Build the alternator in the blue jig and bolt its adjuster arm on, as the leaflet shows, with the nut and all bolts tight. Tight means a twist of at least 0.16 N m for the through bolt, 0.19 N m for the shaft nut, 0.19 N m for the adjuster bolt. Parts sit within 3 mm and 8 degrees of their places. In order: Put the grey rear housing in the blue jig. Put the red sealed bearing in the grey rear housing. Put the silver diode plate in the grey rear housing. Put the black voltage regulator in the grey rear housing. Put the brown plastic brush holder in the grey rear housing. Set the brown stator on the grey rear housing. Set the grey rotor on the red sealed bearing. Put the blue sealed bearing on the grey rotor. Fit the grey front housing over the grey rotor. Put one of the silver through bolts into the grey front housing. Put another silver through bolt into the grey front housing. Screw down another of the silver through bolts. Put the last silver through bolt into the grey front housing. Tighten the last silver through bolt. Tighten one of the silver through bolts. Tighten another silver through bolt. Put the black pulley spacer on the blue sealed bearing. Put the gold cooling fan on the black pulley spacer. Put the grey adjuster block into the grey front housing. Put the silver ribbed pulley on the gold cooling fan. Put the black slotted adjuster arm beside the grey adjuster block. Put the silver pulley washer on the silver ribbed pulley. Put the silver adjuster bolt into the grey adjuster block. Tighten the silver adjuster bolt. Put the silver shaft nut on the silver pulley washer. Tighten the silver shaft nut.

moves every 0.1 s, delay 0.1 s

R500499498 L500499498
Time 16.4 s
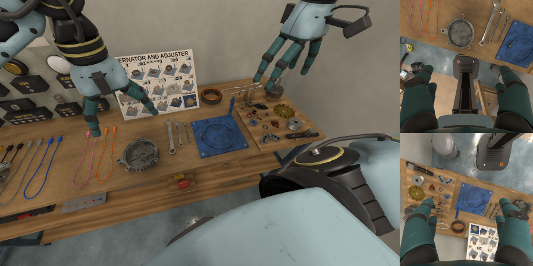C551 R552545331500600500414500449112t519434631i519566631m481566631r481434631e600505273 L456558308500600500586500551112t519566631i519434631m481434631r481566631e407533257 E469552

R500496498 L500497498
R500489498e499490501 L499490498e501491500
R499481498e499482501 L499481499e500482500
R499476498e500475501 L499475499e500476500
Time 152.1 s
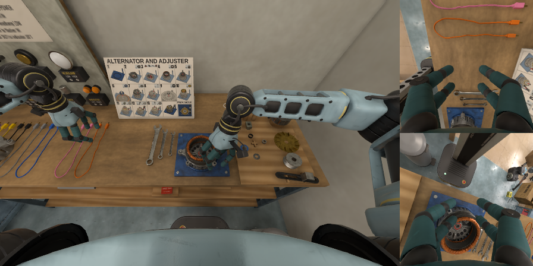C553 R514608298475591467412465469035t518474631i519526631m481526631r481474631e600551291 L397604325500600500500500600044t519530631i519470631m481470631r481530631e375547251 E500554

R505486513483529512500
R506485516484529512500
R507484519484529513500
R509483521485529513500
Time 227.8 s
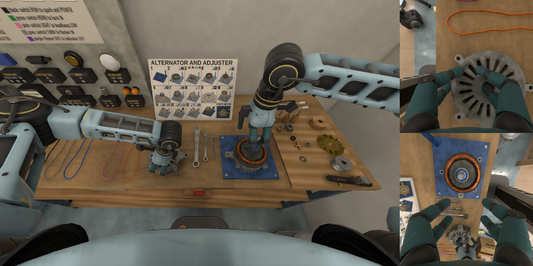C553 R540590313500600500509500400053t519465631i519535631m481535631r481465631e610538280 L458633306461592499502502600026t519526629i519484628m481465631r481535631e409556296 E500554

R499500500 Lt500508501i500494501m500501501r500500501
R493500500500500501500 L499499500m500505500r500495500
R486501500500501503500 L499495499t500499501m500507500r500493500
R470503501500502506500 L499487499t500498501
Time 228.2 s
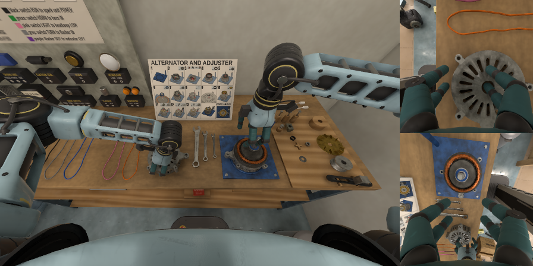C553 R540590313499600500509500400053t519465631i519535631m481535631r481465631e609538281 L458633306461592500502501600062t519541631i519463631m481461631r481540631e409555296 E500554

R453506502499502510500 L498480499t500496500i500501500r500497500
R438508502499503513500 L494477501500500495500t500495500
R427509503499503516500 L488480504501500489500
R421510503499504518500 L476488509500500477500
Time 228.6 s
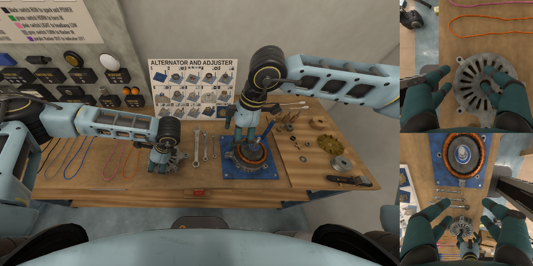C554 R527592314491600499507499400053t519465631i519535631m481535631r481465631e603539287 L458628306463593499502501600057t519538632i519464631m481464631r481536631e407553295 E500554

R418510503500504519500e460510526 L464495515500500465500
R425512502500504517500 L454500518500499456500
R435514501500504515500 L451502520502499453500
R453521500500503512500 L456504518503499459500
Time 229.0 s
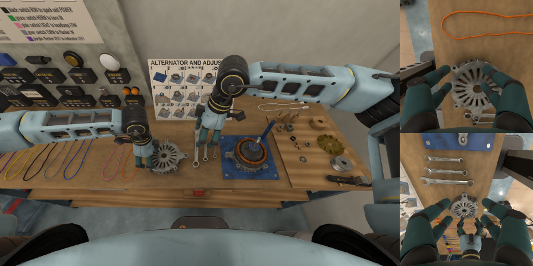C554 R501596315472596498503499400053t519465631i519535631m481535631r481465631e590542296 L449626310495600497502503600055t519536632i519464631m481464631r481535631e387552276 E500554

R471529500 L467507515504499468500
R487537500501501505500 L480509510503499481500
R496544500 L490509506502499490500
R500547500
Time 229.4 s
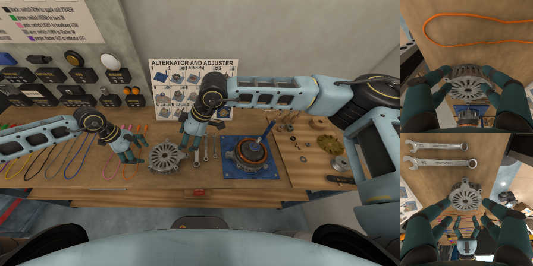C553 R489604316463593499500499400053t519465631i519535631m481535631r481465631e584548299 L439628316535594500502500600055t519536632i519464631m481464631r481535631e377554257 E500554

R500548499 L499503499
R500546498
R501542498
R501534498
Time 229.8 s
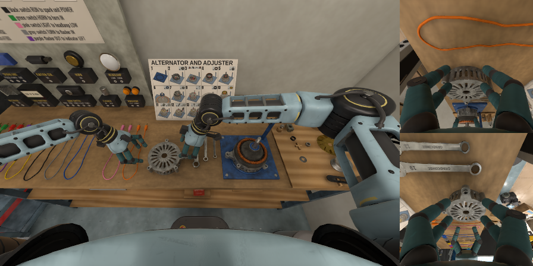C553 R488620316462593499500499400053t519465631i519535631m481535631r481465631e582555299 L437630316538592501501499600055t519536632i519464631m481464631r481535631e376554255 E500554

R502524499
R501514499
hold
hold
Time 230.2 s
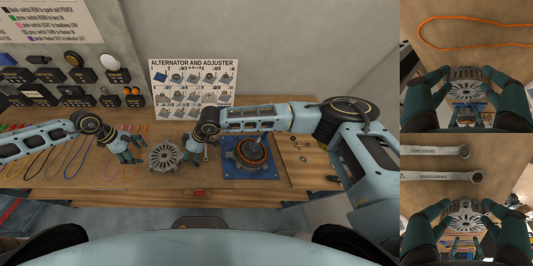C553 R488629316462593499500499400053t519465631i519535631m481535631r481465631e581560299 L437630316538593501501499600055t519536632i519464631m481464631r481535631e376554255 E500554

R501500499
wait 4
L501500499
L502501500
hold
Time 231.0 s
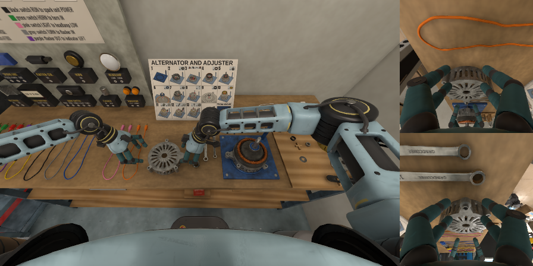C553 R488630316462593500500500400053t519465631i519535631m481535631r481465631e581560299 L438630316538593501501499600055t519536632i519464631m481464631r481535631e376554256 E500554

L501500499
hold
hold
R501501499 L501501499
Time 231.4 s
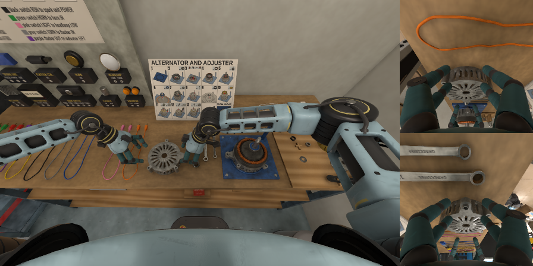C553 R488630316462593500500500400053t519465631i519535631m481535631r481465631e581560299 L438630316538593501501499600055t519536632i519464631m481464631r481535631e377554256 E500554

R501504499 L501504499
R501510500 L501510499500499501500
R500515500 L501515499
R500519500 L501518499499499501500
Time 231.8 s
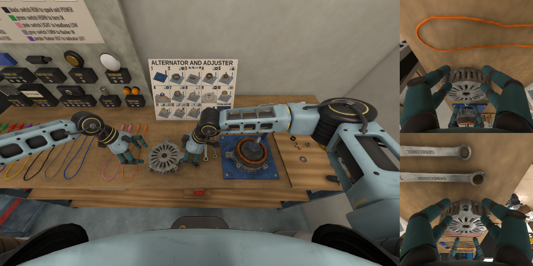C553 R488631316462593500500500400053t519465631i519535631m481535631r481465631e581561299 L438632317538593501501499600055t519536632i519464631m481464631r481535631e377554256 E500554

R500519500 L502519499
R501515500 L502516499
R500511500501500500500 L502511498
R499506499 L503506498
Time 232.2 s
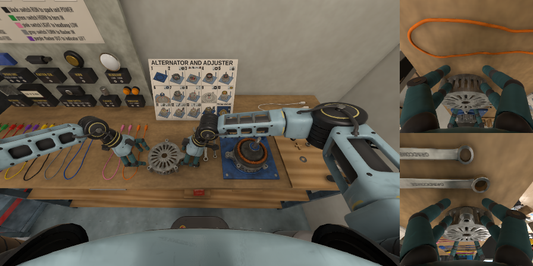C554 R488638316462593499500499400053t519465631i519535631m481535631r481465631e580565299 L438638316537593500500500600055t519536632i519464631m481464631r481535631e378556259 E500554

R497502499 L504502499
R495500499 L506500499
R494499499 L508499499
R493500499e491498503 L509499499
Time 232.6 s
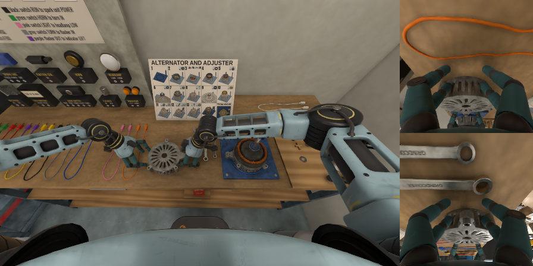C553 R487639317462593500500500400053t519465631i519535631m481535631r481465631e579565299 L439639316537593500500500600055t519536632i519464631m481464631r481535631e378556259 E500554

R493499499 L510499499e503498508
R493499499 L510499499
R493499499 L509499499
R493499499m500499500 L508499499
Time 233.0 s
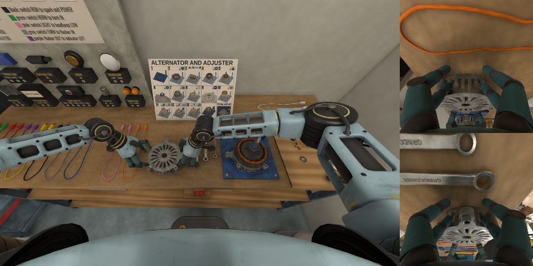C553 R484639316463593500500500400053t519465631i519535631m481536631r481465631e576564300 L441639316537593500500500600055t519536632i519464631m481464631r481536631e379556261 E500554

L508499499
R494499499m500497500r500502500 Lm500502500r500498500
Rm500496500 Lm500503500r500497500
Rr500503500
Rm500494500 Lm500504501r500496500
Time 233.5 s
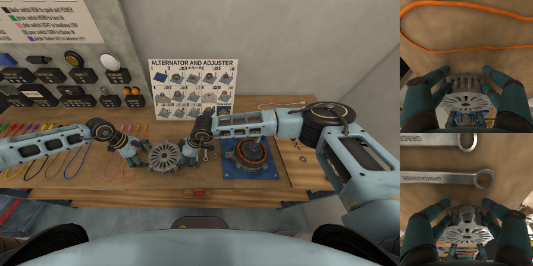C553 R484639317463593500500500400053t519465631i519535631m481538631r481463631e575564300 L442639316537593500500500600055t519536632i519464631m481462631r481537631e379556262 E500554

Rr500504500 Lm500505501
Rm500493500 Lr500495500
R495498498r500505500 Lm500506500
R495497498m500492500 L507498499r500494500
R495495498 L507496499m500507500
R495492498m500491500r500506500 L507492499r500493500
R495489498m500491500 L507490498m500508500
R495487498m500491500r500507499 L507488498r500492500
R495484498m500491500r500508499 L507486498m500508499
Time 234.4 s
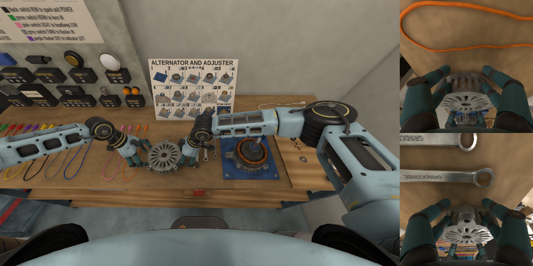C554 R484637316463593500500500400053t519465631i519535631m481537631r481462631e576563300 L442637316537593500500500600055t519536632i519464631m481463631r481538631e378555260 E500554

R495480498m500490500 L507481499m500508499r500491500
R495478499m500490499r500509499 L507479499500500499500r500490499
R495480499 L507481498
R495485498m500489499r500510499 L507486498m500509499r500489499
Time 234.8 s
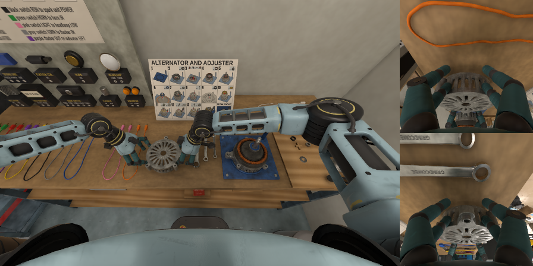C554 R484633316463593500500500400053t519465631i519535631m481537631r481462631e577561300 L442633316536593500500500600055t519536632i519464631m481463631r481538631e378554259 E500554

Lr500489499
Rr500511499 Lr500488499
Rm500488499 Lm500510499
Rr500512499 Lr500487499
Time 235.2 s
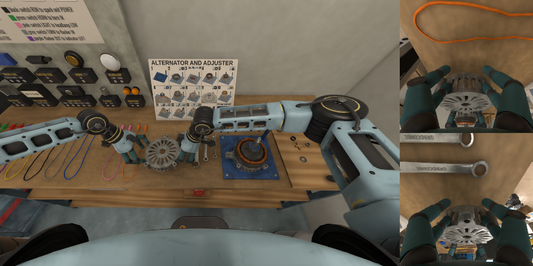C554 R484630316463593500500500400053t519465631i519535631m481537631r481462631e577560300 L442630316537593500500500600055t519536632i519464631m481463631r481538631e378554259 E500554

hold
Rm500487499r500513499 L507497498m500511499
R495493498 L507493498r500486499
R495486499m500487498r500513499 L507487498r500486498
R495474499m500486498r500514499 L507475499
R495463498 L507464498m500512499r500485498
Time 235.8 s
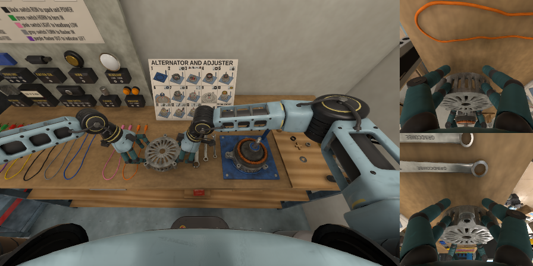C554 R484628316463593500500500400053t519465631i519535631m481537631r481463631e577559300 L442628316537593500500500600055t519536632i519464631m481463631r481537631e377553258 E500554

R495453498 L507454498
R495447498m500485498r500515498 L508448498m500513499r500485498
R495444498 L508444498m500513498
R496443498 L508444498r500484498
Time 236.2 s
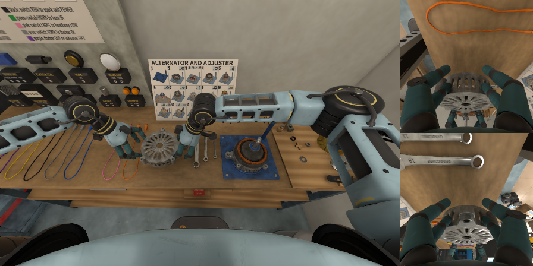C554 R484615316463593500500500400053t519465631i519535631m481537631r481463631e579554301 L442615316537593500500500600055t519535632i519464631m481463631r481537631e376551255 E500554

R498445498m500484498 L510446498500500500500m500514498
R502448498r500516498 L514450498
R511458498 L524459498r500483497
R523469499m500483498 L535470499m500515498e509489524
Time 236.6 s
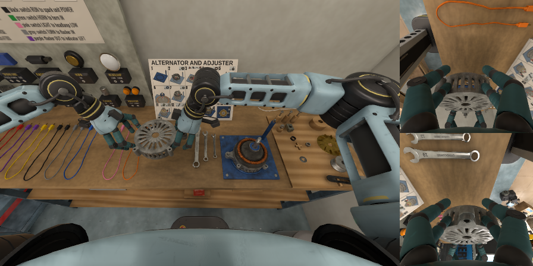C554 R485598316463593500500500400053t519465631i519535631m481537631r481463631e580546300 L443598316536593501499500600055t519535632i519464631m481463631r481537631e376548255 E500554

R535482499r500517498 L547482499500501499500e513489532
R544490499500501501500e538497483 L556490499m500516498e517488537
R549495499m500482498e541501479 L561496499r500483498
R550497498r500518498e542500475 L562498499m500517498
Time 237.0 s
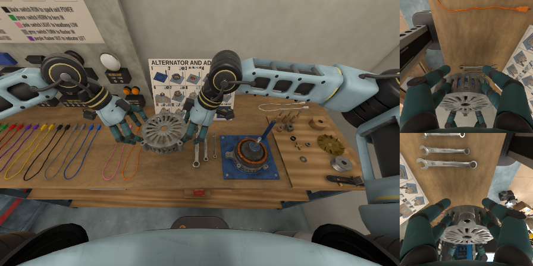C554 R496591317463593500500500400053t519465631i519535631m481537631r481463631e590544296 L454591317536593500500500600055t519535632i519464631m481463631r481536631e380545263 E500554

R550498498 L563499499
R550499498m500481497r500518497 L563499498m500518498r500482498
R551499499 L563498498
R551499499m500481497r500519497 L563498499
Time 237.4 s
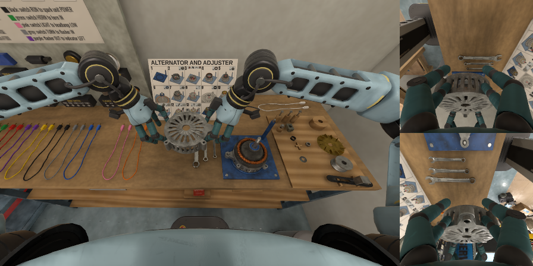C554 R514590317463593501499500400053t519465631i519535631m481537631r481463631e605544286 L472590317536593500500500600055t519535632i519464631m481463631r481536631e387542276 E500554

R551499499 L563498499500501499500m500519498r500481497
R551499498m500480497r500520497 L563499499
R550499498500501500500 L563499499
R550499498 L562499498m500520498
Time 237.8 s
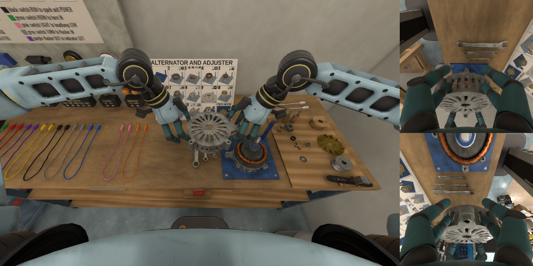C554 R532590317462593501499500400053t519465631i519535631m481537631r481463631e616546274 L490590317535594499501500600055t519535632i519464631m481463631r481536631e399540289 E500554

R549499498r500520496 L562499498501500498500m500520497r500480497
R549499498m500479497r500521496 L562498498
R549499499 L562498499m500520497e554494520
R549499499 L561498499m500521497
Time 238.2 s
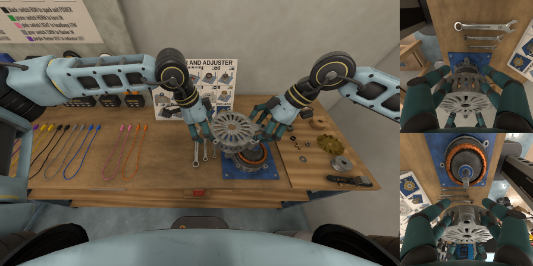C554 R550590317462593501499500400053t519465631i519535631m481536631r481463631e623548261 L508591317535594499501500600055t519535632i519464631m481463631r481536631e415538298 E500554

R547499499 L559498499501500498500
R543500498m500478496r500522496 L555498498m500521496r500479496
R533501498 L545499498m500522496
R521502498500501500500 L534501498
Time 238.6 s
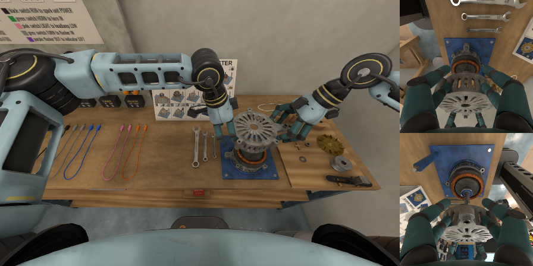C554 R568590317462593501498500400053t519465631i519535631m481536631r481463631e626548250 L526591318535594499502500600055t519535632i519464631m481463631r481536631e431537302 E500554

R509503498 L521502498
R500503498r500523496 L512502498m500522496
Rm500477496 Lr500478496
Rr500523495 Lm500523496
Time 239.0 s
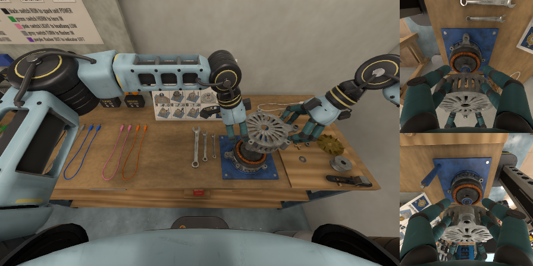C554 R575592317462593501498500400053t519465631i519535631m481536631r481463631e626549247 L533592318535594500502500600055t519535632i519464631m481464631r481536631e438538303 E500554

hold
Rr500524495 Lm500523496
Lm500523495
Rm500476496 Lm500524495
R492500498r500524495 L505499497500500499500r500477496
R492501498500500501500
R491503497 L504501497
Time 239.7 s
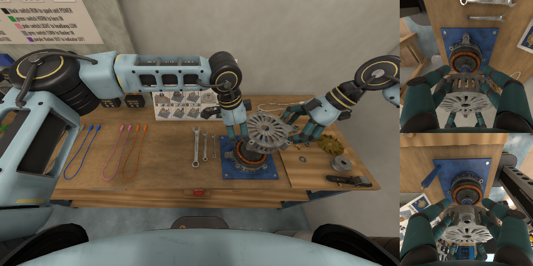C554 R575592317463593501498500400053t519465631i519535631m481536631r481464631e627549247 L533593318536593500502500600055t519535632i519464631m481464631r481536631e438538303 E500554

R491504496501500502500m500475495r500525495 L503502496500500500500m500524495r500476495
R490507496 L503504496
R491509496 L503507496
R491514497 L504513496
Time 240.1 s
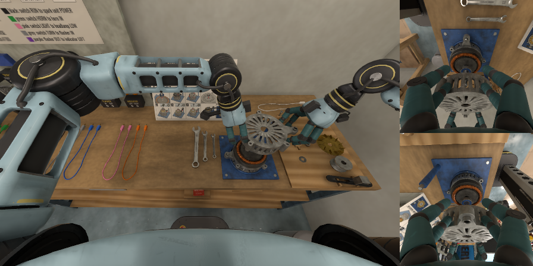C554 R575594316462592501497500400053t519465631i519535631m481536631r481464631e627549246 L533594317535594499502500600055t519535632i519464631m481464631r481536631e438538303 E500554

R492521498 L504521497m500525495
R492528499m500474495r500526495 L505527497r500475495
R492533498 L505532498
R493535498 L505533497m500525494
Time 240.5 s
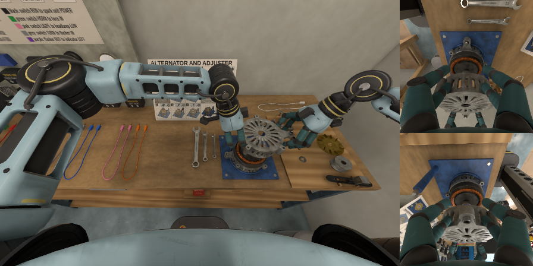C554 R575600316461592501497500400053t519465631i519535631m481536631r481464631e627550245 L532600317534594499502500600055t519535632i519464631m481464631r481536631e438541304 E500554

R492534498r500526494 L505533497r500475494
R492529498500500501500 L505528497m500526494
R492522498m500473495r500527494 L505521498r500474494
R492514498 L505513497
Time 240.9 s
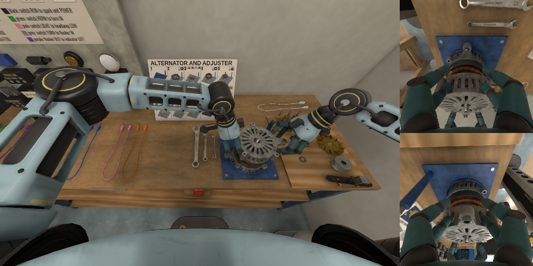C554 R575611316461592501498500400053t519465631i519535631m481536631r481464631e627551246 L532611317534594499502500600055t519535632i519464631m481464631r481536631e439546304 E500554

Rm500473494
hold
Lr500473494
Lm500526494
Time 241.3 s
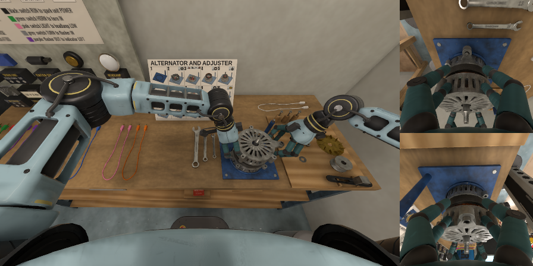C554 R574615316461592501498500400053t519465631i519535631m481536631r481464631e627552246 L532615317534594499502500600055t519535632i519464631m481464631r481536631e439548304 E500554

Rm500472494r500528494
hold
L505498498
R493500499 Lm500527494r500472494
R493501499 L506500498
R493502499 L506501498
Rr500528493 L506501498
R493501499m500471493 Lr500472493
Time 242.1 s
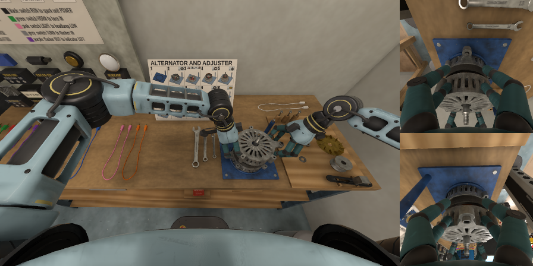C554 R575616316461592501497500400053t519465631i519535631m481536631r481464631e627552246 L532616317534594499502500600055t519535632i519464631m481464631r481536631e439548304 E500554

R492502499r500529493 L505501498
R492503498 L505502498r500471493
R492504498 L505504498
R492505499 L505505498
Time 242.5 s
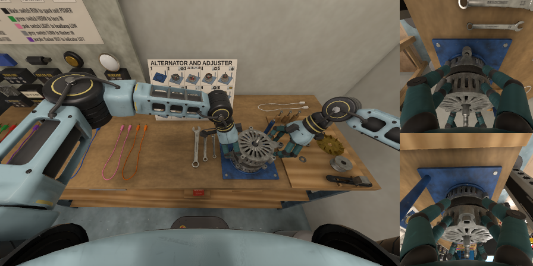C554 R575617316461592501497500400053t519465631i519535631m481536631r481464631e627552247 L532617317535594499502500600055t519535632i519464631m481464631r481536631e439549304 E500554

R493506499m500471493 L505505498r500471493
R493506499 L505505497m500528494
R493504498 L506503497
R492503498r500529493 Lr500470493
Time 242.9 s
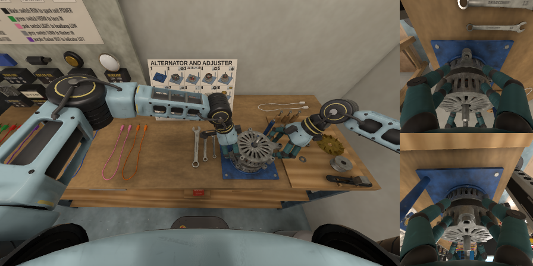C554 R575619316461592501497500400053t519465631i519535631m481536631r481464631e627553247 L532619317534594499502500600055t519535632i519464631m481464631r481536631e440550304 E500554

Rm500470493 L505500498m500528494
L505499498m500528493
hold
Rr500530493
Lm500529493r500470492
